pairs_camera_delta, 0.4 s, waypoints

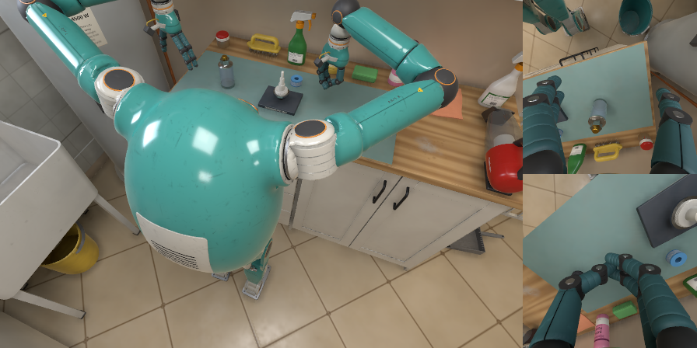R 224 -300 912, 2 51 86, -64 -65 41, 0, tips 0 1 142, 12 2 145, -12 3 145. L -283 -400 926, 2 56 83, -76 -53 38, 126, tips 0 75 145, 12 -74 147, -12 -74 147. Base. Camera 1638, -1 -56 -83

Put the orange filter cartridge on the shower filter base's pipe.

R: position x=+0 y=+1 z=-1 rotation rx=+0.1 ry=+0.0 rz=+0.0 thumb thumb_x=+0 thumb_y=-5 thumb_z=+1 index index_x=+0 index_y=+3 index_z=+1 middle middle_x=+0 middle_y=+3 middle_z=+1 | L: position x=+0 y=+1 z=-1 rotation rx=+0.1 ry=+0.0 rz=+0.0 | base forward=-93 left=-31 turn_left=+0.0
